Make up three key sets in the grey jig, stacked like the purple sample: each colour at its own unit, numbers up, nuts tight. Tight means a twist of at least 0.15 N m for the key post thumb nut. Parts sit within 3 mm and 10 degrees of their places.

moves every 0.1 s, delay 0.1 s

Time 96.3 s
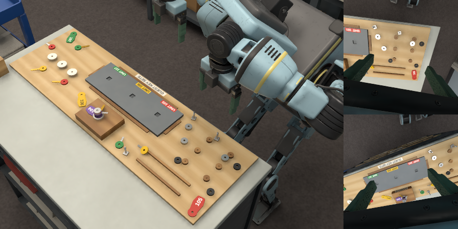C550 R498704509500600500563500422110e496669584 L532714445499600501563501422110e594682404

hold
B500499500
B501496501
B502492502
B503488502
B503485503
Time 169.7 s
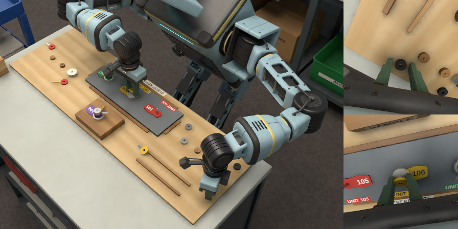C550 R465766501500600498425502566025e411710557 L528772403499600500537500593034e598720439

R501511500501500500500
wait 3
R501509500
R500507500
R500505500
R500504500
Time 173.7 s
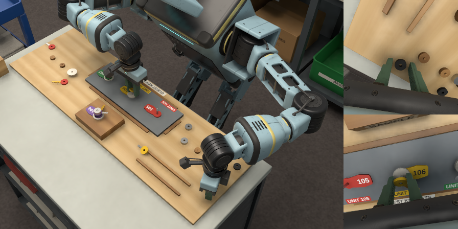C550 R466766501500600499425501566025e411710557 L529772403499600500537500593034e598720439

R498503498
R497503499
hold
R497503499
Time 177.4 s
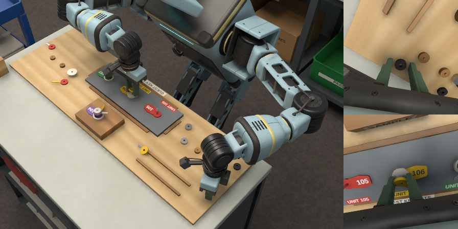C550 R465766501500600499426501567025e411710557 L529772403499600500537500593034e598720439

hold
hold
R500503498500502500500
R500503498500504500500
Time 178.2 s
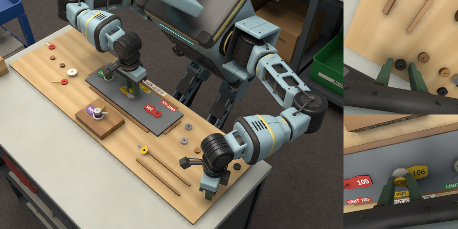C550 R466766501500600499425501567025e411710557 L529772403499600500537500593034e598720439

R498503499500502500500
R498503500499504500500
R499503500499502500500
R499503499500498500500
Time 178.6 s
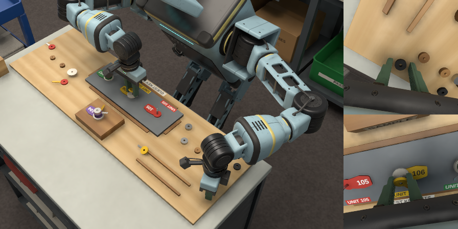C550 R465766501500600499426501567025e411710557 L529772403499600500537500593034e598720439

R499503500500496500500
R500503500
R500503500500501501500
R501504500500504501500
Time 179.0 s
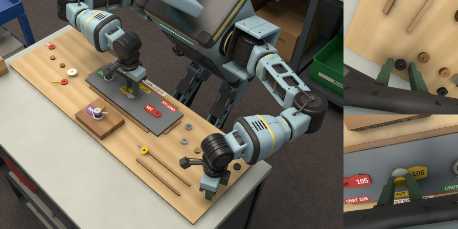C550 R465766501501600499424502565025e411711557 L529772403499600500537500593034e598720439

R501503500500503500500
R501503500500499500500
R501503499500497500500
R501503498500497500500
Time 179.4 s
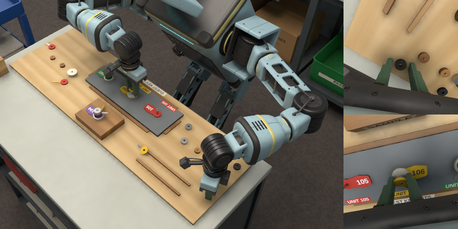C550 R466766502500600499426501567025e411710557 L529772403499600500537500593034e598720439

R500503498500499500500
R500503498500503500500
R500503497500504500500
R499503497500501500500
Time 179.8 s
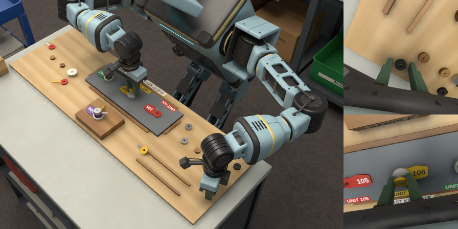C550 R466766501500600499425501567025e411710557 L529772403499600500537500593034e598720439

R498503498500497500500
R498503499499496500500
hold
R498503499500502501500
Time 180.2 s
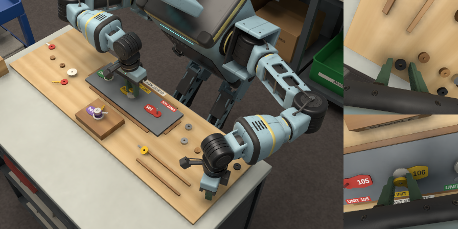C550 R466766501501600499424501565025e411711557 L529772403499600500537500593034e598720439

R497503500500504501500
hold
R499503500500498500500
R499503500500496500500
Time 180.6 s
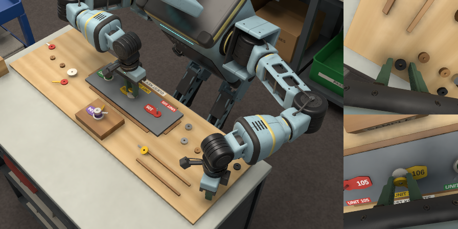C550 R465766501500600499426501568025e411711557 L529772403499600500537500593034e598720439

R499503501
R500503501500501501500
R501504501500504501500
hold
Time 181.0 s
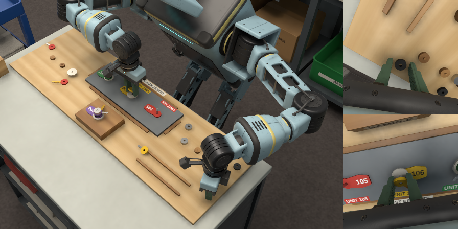C550 R465766501500600499425501566025e411711557 L529772403499600500537500593034e598720439

R500503500500499500500
R501503500500496500500
hold
R501503499500500500500
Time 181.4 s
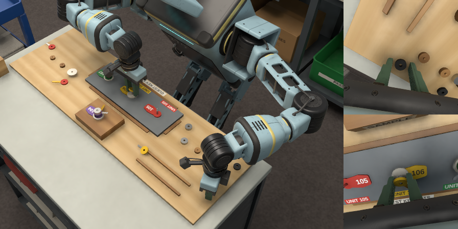C550 R465766502500600499425501566025e411711557 L529772403499600500537500593034e598720439

R501503499500503500500
R501503498500503500500
R501503498500500500500
R501503498500497500500
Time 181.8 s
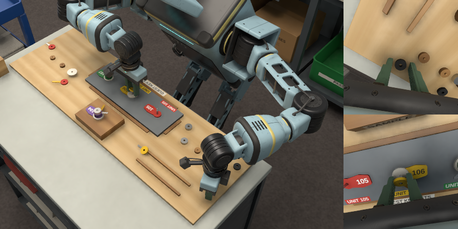C550 R466766501500600499426501567025e411711557 L529772403499600500537500593034e598720439

R500503497500497500500
R500503497500499500500
R499503498500503500500
R498503498499504500500
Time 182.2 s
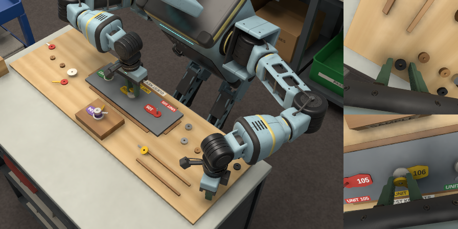C550 R466766501500600499424501565025e411711556 L529772403499600500537500593034e598720439

R498503498499501500500
R499503499500497500500
R498503499500496500500
R497503499
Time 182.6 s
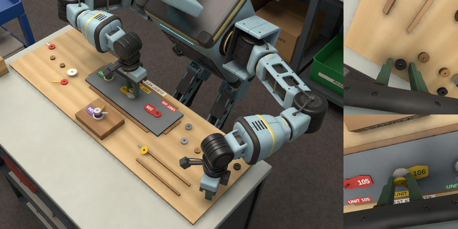C550 R466766501501600499425501566025e411711557 L529772403499600500537500593034e598720439

R498503500499502501500
R498503500499504501500
R499503499
hold
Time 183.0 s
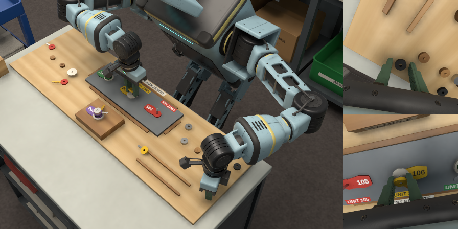C550 R465766501501600499426501567025e411711557 L529772403499600500537500593034e598720439

R500503499
hold
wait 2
R500504500500498500500
R501503500500496500500
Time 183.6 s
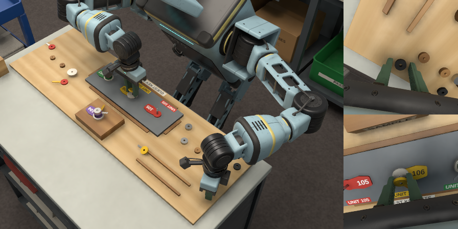C550 R465766501501600499426501567025e411711557 L529772403499600500537500593034e598720439

hold
R501503499500501500500
R500503499500504500500
hold
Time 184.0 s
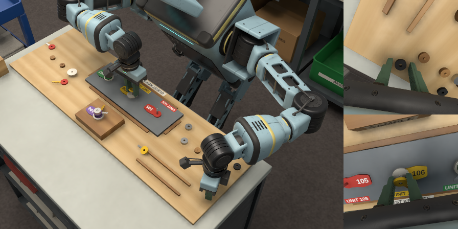C550 R465766501501600499425501566025e411711557 L529772403499600500537500593034e598720439

R500503500500499500500
R501503499500496500500
R500503499
R500504499500500500500
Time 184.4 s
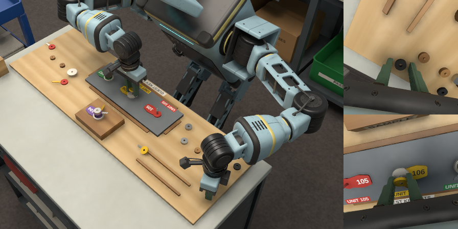C550 R466766501501600499424501565025e411711557 L529772403499600500537500593034e598720439

R500503499500503500500
R500503499500503500500
hold
R499503498500497501500
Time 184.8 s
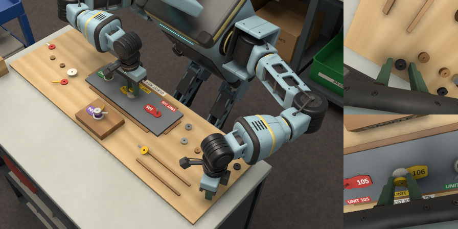C550 R466766501501600499426501567025e411711557 L529772403499600500537500593034e598720439

R499503499500496501500
R499503499500499500500
R499503499499503500500
R499503500499504500500
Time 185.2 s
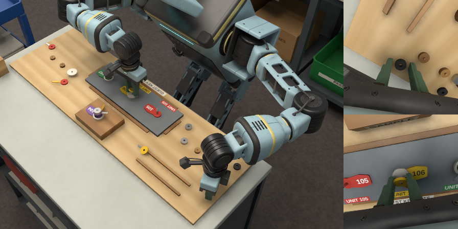C550 R465766501500600499424501565025e411711557 L529772403499600500537500593034e598720439

R500503500500501500500
R500503499500498500500
R500503500500496500500
R500503500500498500500
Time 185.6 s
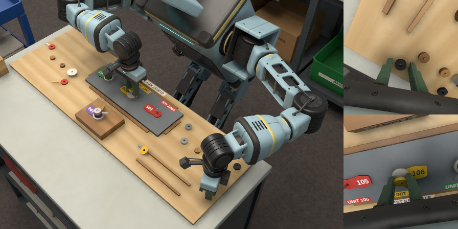C550 R465766501501600499425501567025e411711557 L529772403499600500537500593034e598720439

R500503500500502501500
R501504500500504501500
R501503499500502500500
R501503499500498500500
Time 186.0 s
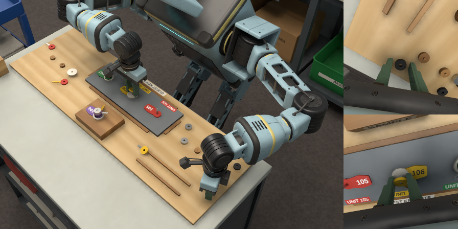C550 R465766501500600499426501567025e411711557 L529772403499600500537500593034e598720439

R500503499500496500500
R500503498
R500503498500500500500
hold
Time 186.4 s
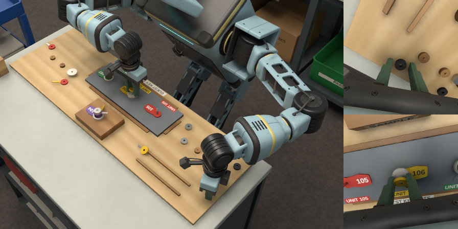C550 R466766501500600499424501565025e411711557 L529772403499600500537500593034e598720439

hold
R500504499
R500506499500502500500
R500507499
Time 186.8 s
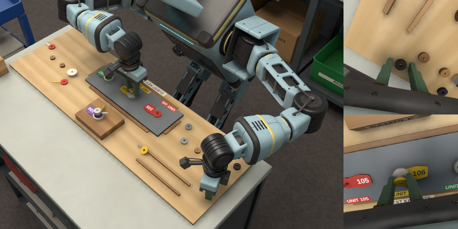C550 R466766501500600499425501566025e411711557 L529772403499600500537500593034e598720439

R500509499500501500500
R500511499
R500513499
R501514499500500500500
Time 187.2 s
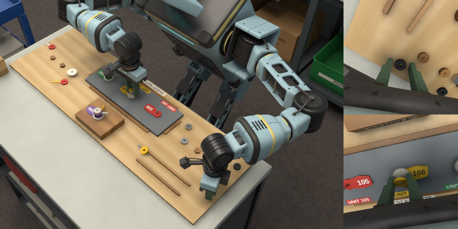C550 R466766501500600498426501567025e411711557 L529772403499600500537500593034e598720439

R501514499
hold
hold
hold
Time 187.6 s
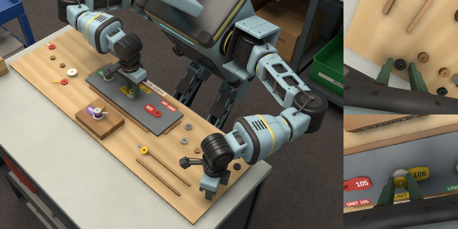C550 R465768501500600498426501567025e411712557 L529772403499600500537500593034e598720439

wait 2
R501507500
R501505500
R501504500
hold
R500503500
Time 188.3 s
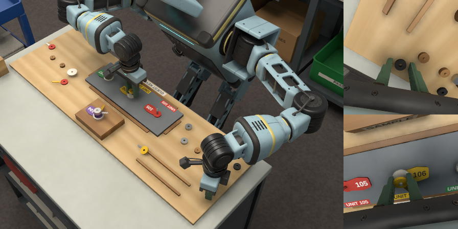C550 R465768501500600498426501567025e411712557 L528772403499600500537500593034e598720439

hold
R501503499
hold
R500504499
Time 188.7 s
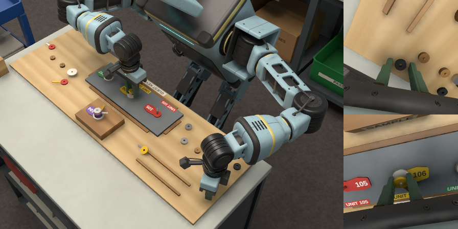C550 R465768501500600499426501567025e411712557 L528772403499600500537500593034e598720439

R500503500
R502503500
R502503499
R502503498
hold
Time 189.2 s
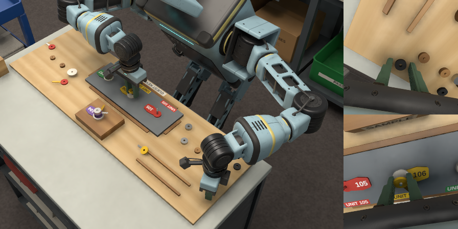C550 R465768501500600499426501567025e411712557 L528772403499600500537500593034e598720439

R502503497
hold
R501503496
hold
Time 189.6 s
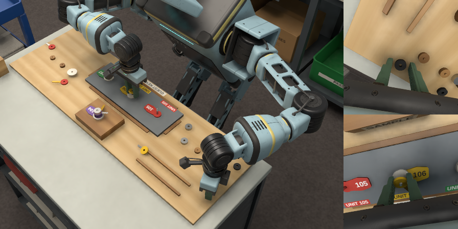C550 R465768501500600499426500567025e411712556 L528772403499600500537500593034e598720439

R500503497
R500503498
R499503499
hold
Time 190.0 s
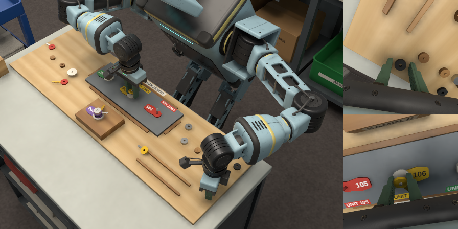C550 R465768501500600499426501567025e411712556 L528772403499600500537500593034e598720439

R500503500
R500503501
hold
R501503501
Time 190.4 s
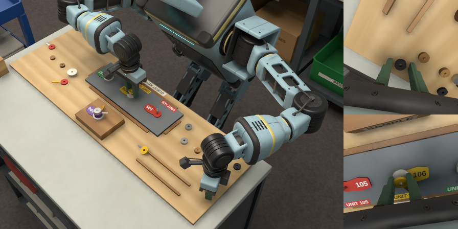C550 R465768501500600498426501567025e411712557 L528772403499600500537500593034e598720439

R502503502
R502503501
R503503500
hold
